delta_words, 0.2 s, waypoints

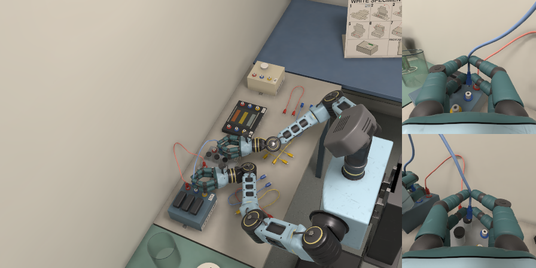R -114 1487 1130, -100 2 5, 5 0 100, 0, tips 19 -5 132, 19 11 131, -19 12 131, -19 -10 130. L -223 1470 958, -99 -9 -15, -15 0 99, 0, tips 18 7 132, 19 -9 132, -19 -11 130, -19 11 130. Base. Camera 1615, -10 77 63, 99 13 0

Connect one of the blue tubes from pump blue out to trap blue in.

R right 0t500533474i500455461m500457464r500542464 L down 3 tipaway 0t500467476i500546459m500542465r500458465 B500500500
